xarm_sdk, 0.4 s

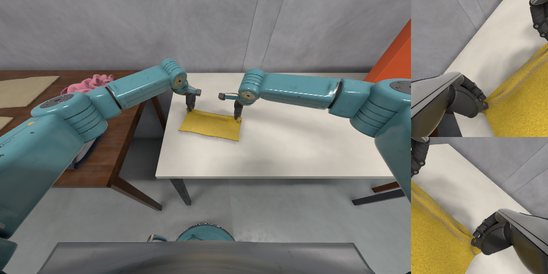R 607 -140 45, -15 3 -99, 96 -24 -15, 0, tips 18 42 123, 22 58 125, 5 54 124. L 659 72 45, -15 4 -99, -96 23 16, 1, tips 18 -41 123, 21 -58 126, 5 -55 125. Base. Head 0 54. Camera 174 0 492, 58 0 -81, 0 -100 0
right.set_servo_cartesian([606.9, -139.9, 44.8, -171.4, 0.1, 76.2])
right.set_gripper_position(0)
right.move_thumb(17.7, 42.0, 122.8)
right.move_index(21.7, 57.8, 125.2)
right.move_middle(4.8, 54.3, 123.9)
left.set_servo_cartesian([658.9, 72.2, 44.8, 171.1, 0.1, -103.8])
left.set_gripper_position(6)
left.move_thumb(17.8, -40.8, 123.5)
left.move_index(21.4, -58.1, 125.9)
left.move_middle(5.4, -54.8, 124.7)
base.move(0.0, 0.0, 0.0)
head.move(0.1, 54.5)

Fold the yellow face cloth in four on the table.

right.set_servo_cartesian([620.0, -142.7, 35.6, -170.7, 0.2, 76.2])
right.move_thumb(20.7, 78.2, 100.7)
right.move_index(19.0, 29.7, 110.3)
right.move_middle(4.9, 43.2, 118.1)
left.set_servo_cartesian([673.1, 68.7, 36.3, 170.8, 0.1, -103.9])
left.set_gripper_position(0)
left.move_thumb(21.8, -79.8, 100.5)
left.move_index(19.0, -28.5, 110.6)
left.move_middle(5.1, -41.8, 117.5)
base.move(0.0, -0.3, 0.0)
head.move(-0.1, 54.4)
